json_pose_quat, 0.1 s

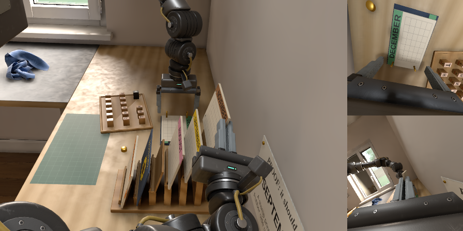R 591 -76 256, 6 96 28, 96 1 -26, 4. L 508 317 52, 0 0 -100, -100 -3 0, 110. Base. Camera 484 -581 602, 1 84 -54, 100 1 4
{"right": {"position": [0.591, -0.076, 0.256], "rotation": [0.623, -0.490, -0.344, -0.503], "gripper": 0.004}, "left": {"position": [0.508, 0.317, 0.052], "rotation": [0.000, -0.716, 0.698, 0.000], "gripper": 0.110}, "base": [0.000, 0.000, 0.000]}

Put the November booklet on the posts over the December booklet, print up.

{"right": {"position": [0.582, -0.067, 0.303], "rotation": [0.631, -0.504, -0.328, -0.489], "gripper": 0.000}, "left": {"position": [0.505, 0.312, 0.100]}}
